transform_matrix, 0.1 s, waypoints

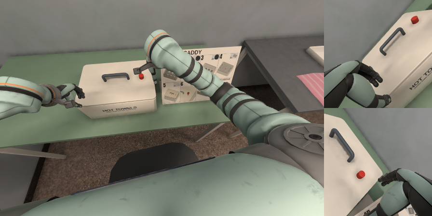R 460 -60 1032, -1 -2 -100, 100 8 -1, 81, tips 13 -10 103, 18 89 104, 3 89 105. L 402 246 1007, -1 0 -100, -100 8 1, 29, tips 13 -19 104, 18 -60 105, 3 -60 105. Base. Camera 97 -13 1405, 45 -12 -88, -22 -97 2
right matrix: -0.076 0.997 -0.008 0.460 0.997 0.075 -0.015 -0.060 -0.014 -0.010 -1.000 1.032; gripper: 0.081; thumb: 0.013 -0.010 0.103; index: 0.018 0.089 0.104; middle: 0.003 0.089 0.105
left matrix: -0.081 -0.997 -0.007 0.402 -0.997 0.081 -0.001 0.246 0.001 0.007 -1.000 1.007; gripper: 0.029; thumb: 0.013 -0.019 0.104; index: 0.018 -0.060 0.105; middle: 0.003 -0.060 0.105
base: 0.000 0.000 0.000

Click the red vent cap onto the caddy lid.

right matrix: -0.071 0.996 -0.053 0.422 0.997 0.070 -0.015 -0.084 -0.011 -0.054 -0.998 1.039; thumb: 0.013 -0.011 0.104
left matrix: -0.081 -0.997 -0.007 0.402 -0.997 0.081 0.001 0.244 -0.001 0.007 -1.000 1.007; gripper: 0.028
base: 0.000 0.001 -0.001
